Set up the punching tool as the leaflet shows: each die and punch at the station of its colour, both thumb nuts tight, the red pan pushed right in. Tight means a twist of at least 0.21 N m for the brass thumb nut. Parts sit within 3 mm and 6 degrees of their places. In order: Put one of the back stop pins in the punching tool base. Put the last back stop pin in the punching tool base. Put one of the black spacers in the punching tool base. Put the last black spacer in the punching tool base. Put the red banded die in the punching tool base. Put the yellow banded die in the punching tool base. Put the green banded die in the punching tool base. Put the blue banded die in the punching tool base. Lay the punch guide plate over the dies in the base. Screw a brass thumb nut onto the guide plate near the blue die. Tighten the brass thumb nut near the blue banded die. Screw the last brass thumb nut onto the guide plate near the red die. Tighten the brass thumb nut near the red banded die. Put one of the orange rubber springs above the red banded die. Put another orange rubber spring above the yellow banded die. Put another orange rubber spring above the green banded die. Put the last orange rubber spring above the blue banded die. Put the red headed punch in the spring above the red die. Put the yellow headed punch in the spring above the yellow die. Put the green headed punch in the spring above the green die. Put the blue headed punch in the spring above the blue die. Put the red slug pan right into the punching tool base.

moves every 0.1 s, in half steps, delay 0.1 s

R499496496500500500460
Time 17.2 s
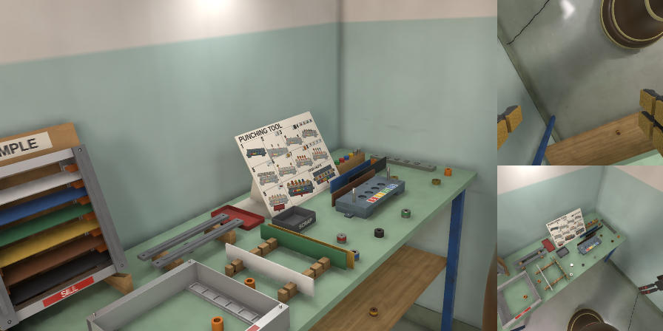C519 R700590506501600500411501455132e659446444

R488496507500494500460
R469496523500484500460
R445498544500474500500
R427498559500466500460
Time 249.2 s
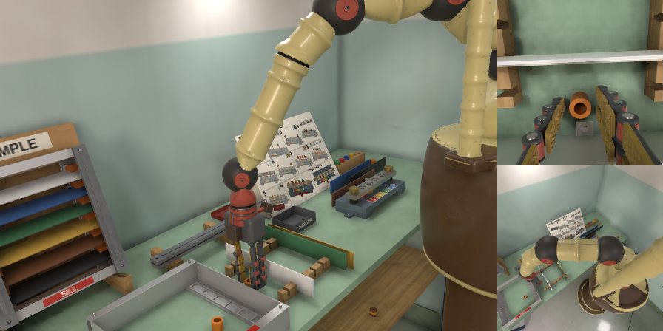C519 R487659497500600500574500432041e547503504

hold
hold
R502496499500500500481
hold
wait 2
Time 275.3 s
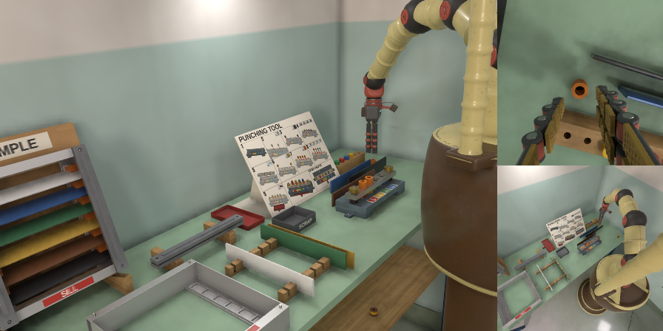C519 R619646707500600500461500408041e632515622

R503546495
R499534496
R499522496
R499514496
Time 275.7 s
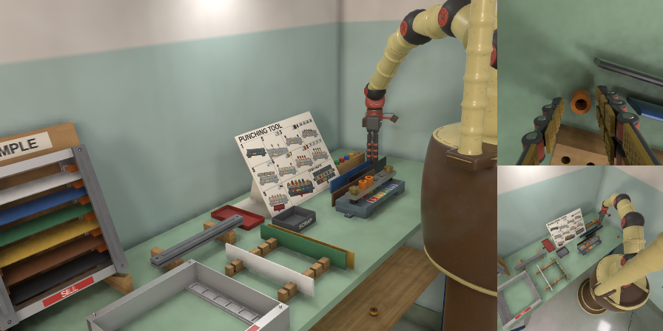C519 R620657707500600499461499408040e632523624

hold
hold
hold
hold
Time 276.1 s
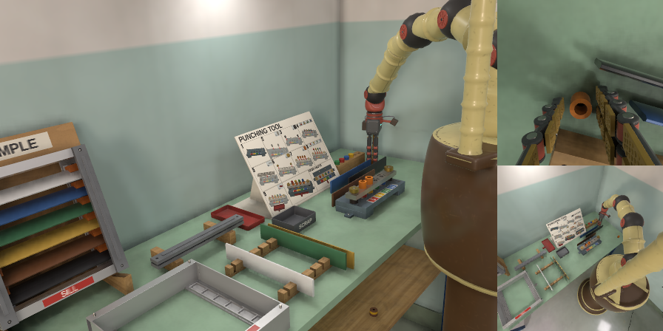C519 R620659707500600500461500408040e632525624

R499496496500500500481
hold
hold
hold
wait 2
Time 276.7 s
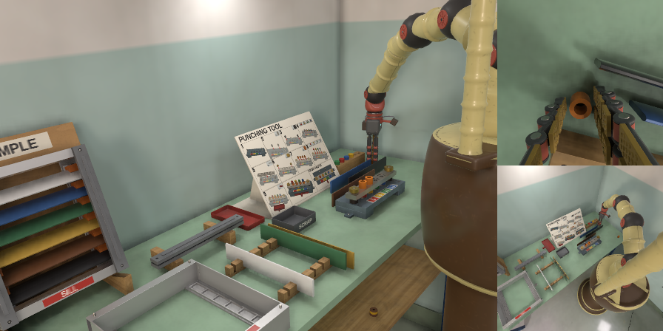C519 R620659707500600500461499408031e632525624

hold
hold
hold
hold
R499470496
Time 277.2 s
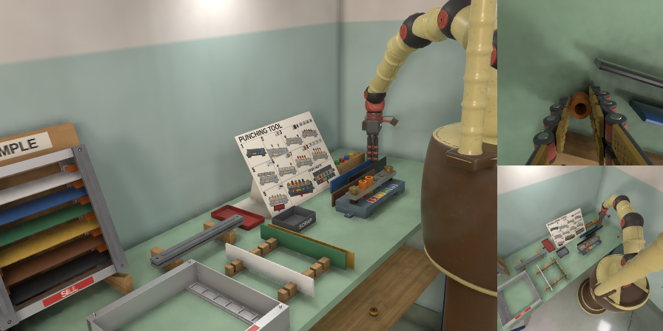C519 R620659707500600500461499408024e632525624

R499442496
R499412498
R499398490500498500500
R495394474500490500500
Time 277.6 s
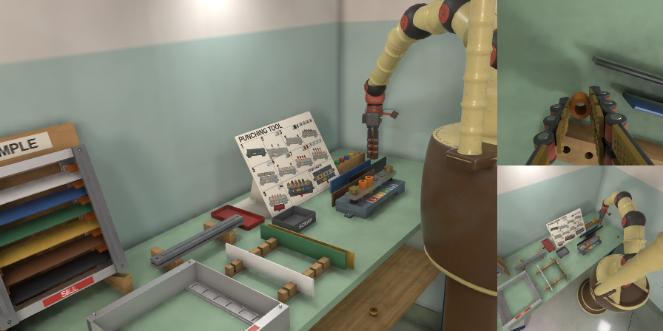C519 R620649707500600500461500408024e632516622

R487406452500482500500
R479438423499470498500
R475468399498460499500
R474490387498456499500
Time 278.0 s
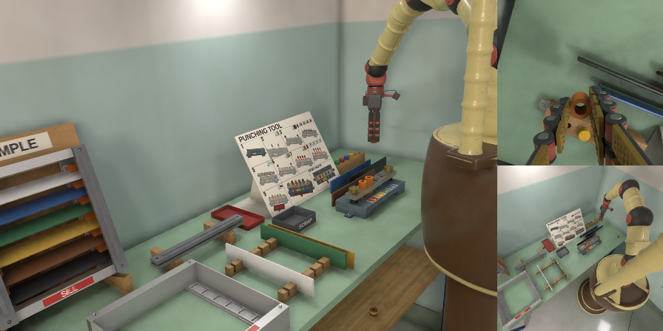C519 R617630698500600501474501404024e631495615

R472494389498456501500
R472496389498454501500
R472496389498454501500
R472496387498456501500
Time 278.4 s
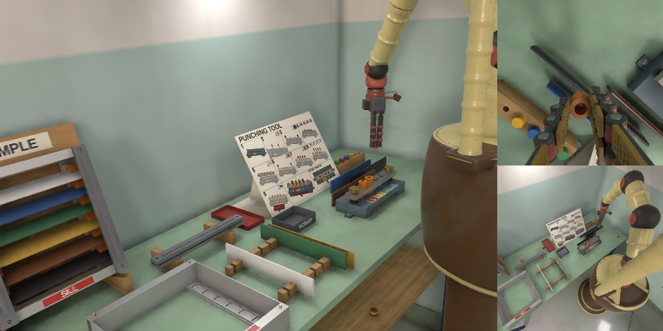C519 R611630675500600501507501400024e627482605

R472498387498456501500
R474498389498456501500
R474496389498456501500
R475496391498456501500
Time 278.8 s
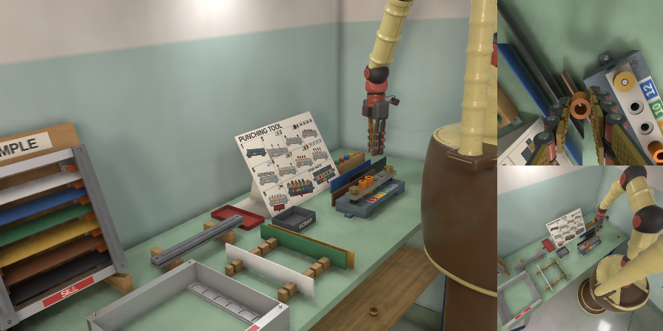C519 R605630651500600501539501408024e623473594

R475498393498456501500
R477504400498458501500
R481510414498466501500
R488524447498480501500
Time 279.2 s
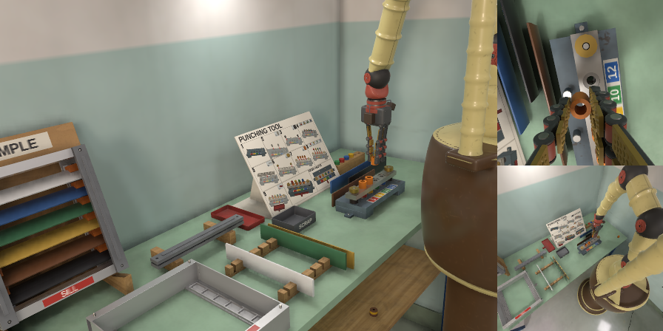C519 R599630628500600501567501426024e618467585

R497534482
R502530501
R504518501
R503508497500500500500
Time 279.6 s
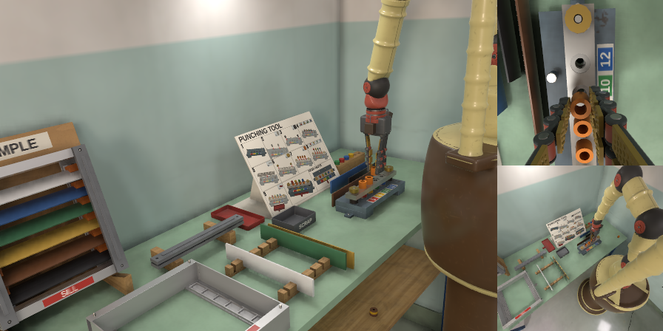C519 R597637622500600500573500432024e615470585

R503504495
R501502498
R502502499
hold
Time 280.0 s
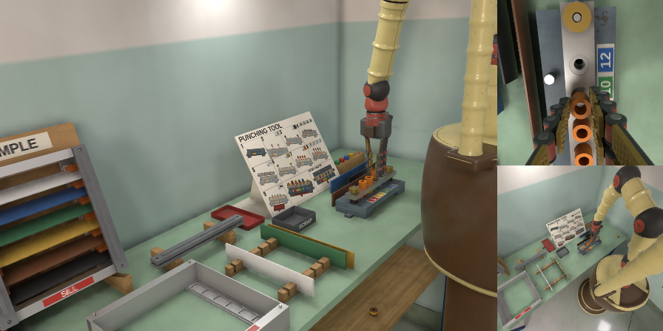C519 R598638621500600500573500432024e614472586

hold
hold
hold
hold
hold
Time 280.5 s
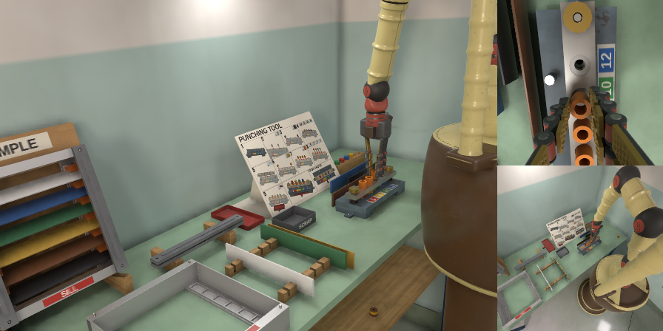C519 R598639622500600500573500432024e614472586

R504498501
R507498502
hold
hold
hold
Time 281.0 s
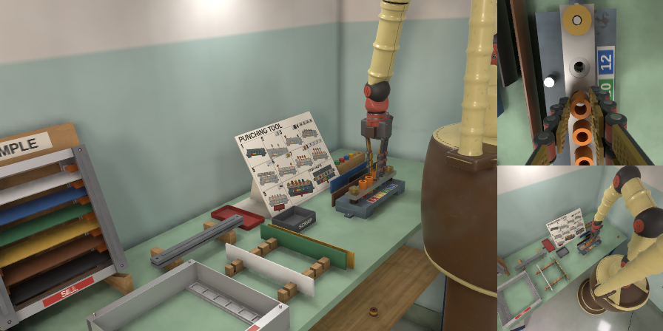C519 R598639622500600500573500432024e614472587

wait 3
R501502498
R501508498
R503510497
R504508499
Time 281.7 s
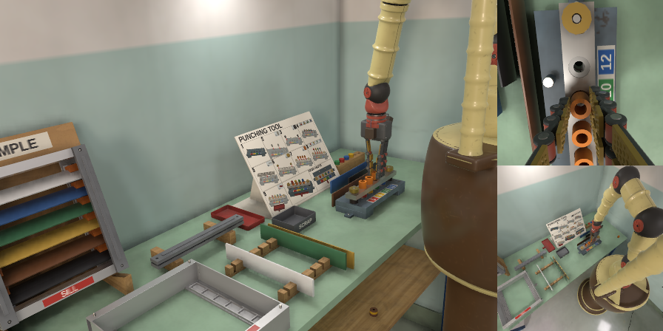C519 R598641622500600500573500432024e614473587

hold
hold
R501498498
hold
R501498498500500500517
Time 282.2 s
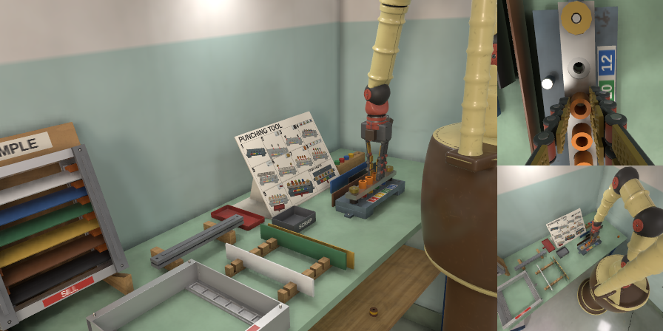C519 R598642622500600500573500432024e614474588

hold
hold
hold
hold
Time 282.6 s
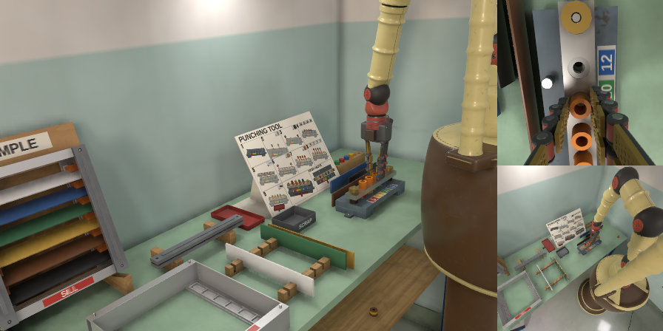C519 R598642622500600500573500432029e614474588

hold
hold
hold
R502474499
R507452502500502500500
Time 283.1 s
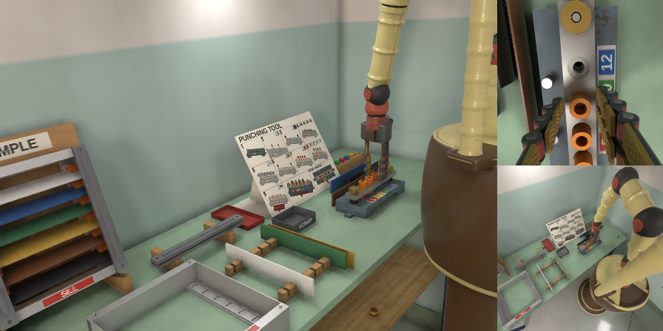C519 R598642622500600500573500432041e614474588

R529446515501512502500
R557458528500522500500
R580476543500532500500
R590490550500538500500
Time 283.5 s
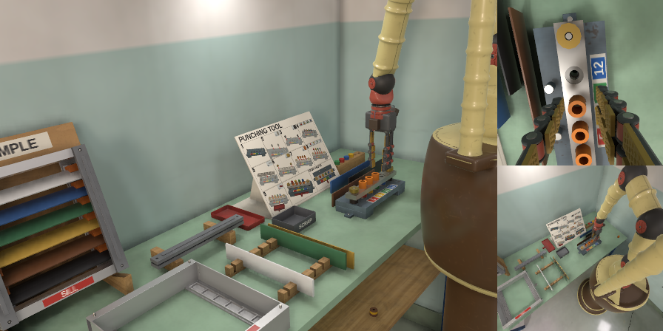C519 R604632624500600500567500426041e620467585

R593498552500540500500
R592498550499538498500
R593498547499540498500
R594498549499540498500
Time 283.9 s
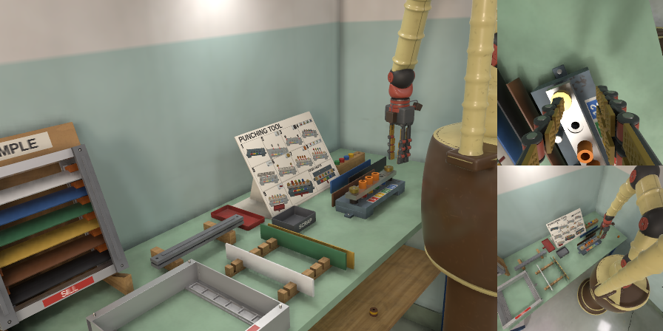C519 R623632636499600500544500410041e633468590

R593498552501540498500
R592498550501540498500
R592498550501540498500
R592498550499540498500
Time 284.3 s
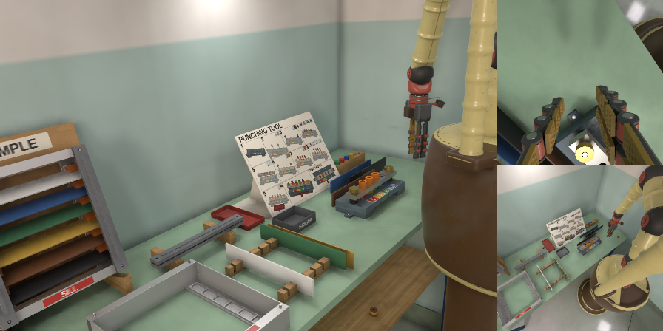C519 R644632647499600500515500401041e645471595

R592496550501540498500
R592496548501538498500
R590496548501538498500
R587502547501538498500
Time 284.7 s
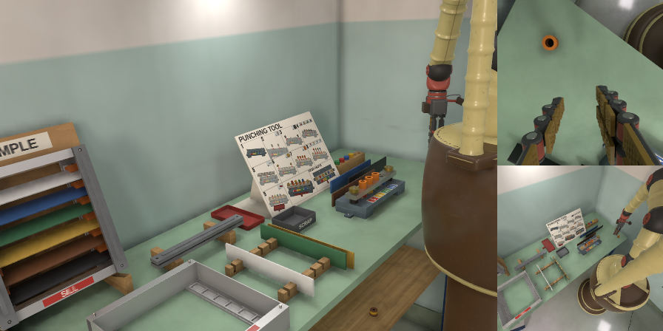C519 R664632658499600500486499401041e657475599

R573520540501532498500
R553538527500524500500
R526542514
R507534502501504498500
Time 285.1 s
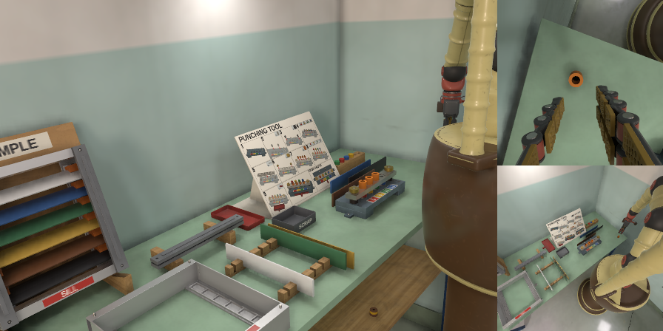C519 R680636666499600499463499407041e667483604

R497522495
R497512497
hold
hold
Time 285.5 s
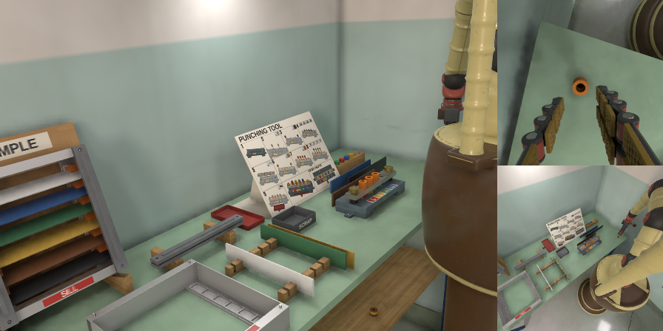C519 R681642667500600499461499408041e667488607

hold
hold
hold
hold
R497496495
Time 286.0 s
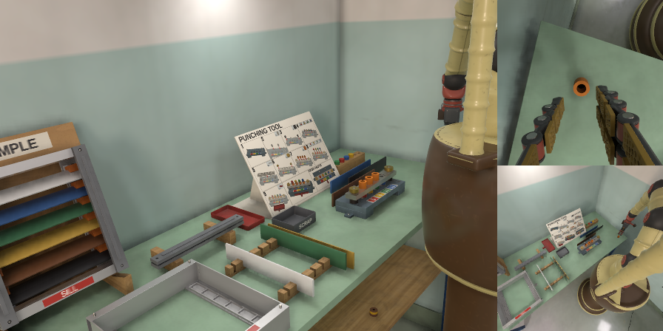C519 R681643667500600500461500408041e667488607

R495496495
hold
hold
hold
R503512495
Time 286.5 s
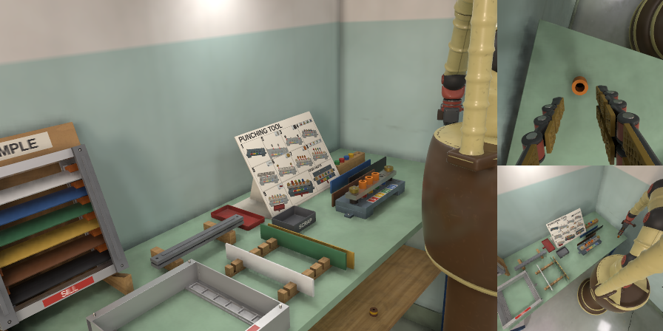C519 R680643667500600500461500408041e667488607

R507530494
R506548492
R505552495
R503546495
